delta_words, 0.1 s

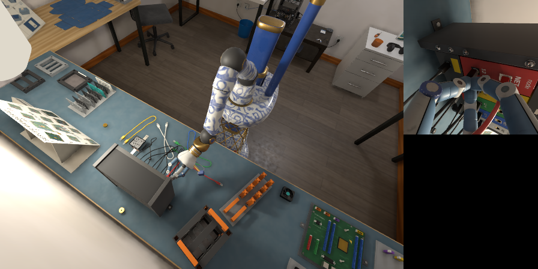R -85 824 273, -64 48 -60, -64 -77 8, 0, tips 0 -6 144, 3 2 144, -8 4 145. Base. Camera 953, 6 85 52, 100 -7 0

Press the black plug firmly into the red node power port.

R away 1 tipaway 0 open 5t500512493i485491488m517491488 B500500500
